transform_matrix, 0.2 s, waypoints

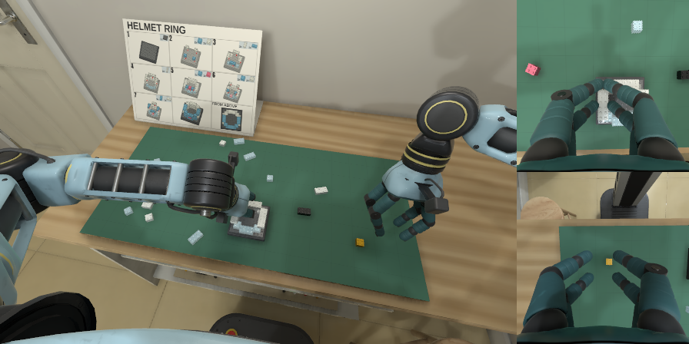R 353 -203 931, -37 1 -93, 1 100 1, 27, tips 19 -22 131, 19 21 131, -19 22 131, -19 -22 131. L 384 110 858, 38 -3 -93, -2 -100 3, 0, tips 19 7 130, 19 -7 130, -19 -14 131, -19 15 131. Base. Head 10 53. Camera 126 12 1354, 59 10 -80, 17 -98 0
right matrix: -0.928 0.012 -0.371 0.353 0.009 1.000 0.010 -0.203 0.371 0.006 -0.928 0.931; gripper: 0.027; thumb: 0.019 -0.022 0.131; index: 0.019 0.021 0.131; middle: -0.019 0.022 0.131; ring: -0.019 -0.022 0.131
left matrix: 0.927 -0.020 0.376 0.384 -0.008 -0.999 -0.032 0.110 0.376 0.027 -0.926 0.858; gripper: 0.000; thumb: 0.019 0.007 0.130; index: 0.019 -0.007 0.130; middle: -0.019 -0.014 0.131; ring: -0.019 0.015 0.131
base: 0.000 0.000 0.000
head: 0.175 0.932

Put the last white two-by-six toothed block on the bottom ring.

right matrix: -0.928 0.012 -0.371 0.353 0.009 1.000 0.009 -0.203 0.372 0.005 -0.928 0.931; index: 0.019 0.022 0.131; middle: -0.019 0.023 0.131
left matrix: 0.926 -0.020 0.376 0.384 -0.008 -0.999 -0.032 0.110 0.376 0.027 -0.926 0.857; gripper: 0.004; thumb: 0.019 0.013 0.130; index: 0.019 -0.012 0.130; middle: -0.019 -0.014 0.130; ring: -0.019 0.016 0.130
head: 0.177 0.932
